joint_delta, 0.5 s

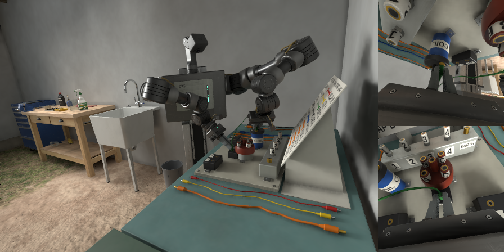R joints 97 -12 -111 125 -50 -51 -25, 343 158 867, 35 63 -69, 87 -49 0, 10. L joints 118 39 -131 126 -70 50 -15, 282 305 937, -72 0 -70, 1 -100 0, 10. Torso joints 657. Base. Camera 1268 19 1237, -96 -6 -26, -3 100 -9

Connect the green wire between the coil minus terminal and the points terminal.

R504498502498494516504515 L501506503507505492506515 B500500500
